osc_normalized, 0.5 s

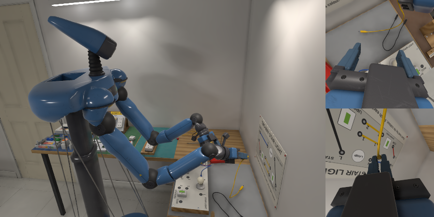R 749 -164 256, 88 27 -40, -46 71 -54, 10. L 631 -69 216, 38 -51 -77, -81 -58 -1, 89. Base. Camera 332 -1032 888, 2 93 -36, 100 -4 -6

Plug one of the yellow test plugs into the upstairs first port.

[-0.128, 0.091, 0.698, -0.421, -0.271, 0.233, 1.00, -0.025, -0.088, -0.005, -0.001, 0.001, 0.035, -0.90, 0.000, 0.000, 0.000]
